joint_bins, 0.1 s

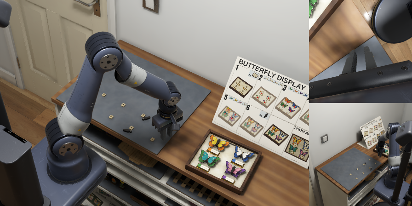R joints 35 30 103 0 46 76, 373 -221 87, 0 -1 -100, -94 35 0, 21. Torso joints 527. Base. Camera -619 -777 1443, 59 37 -72, 55 -83 3

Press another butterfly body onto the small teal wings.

118 122 138 129 123 115 48 128 128 128 128
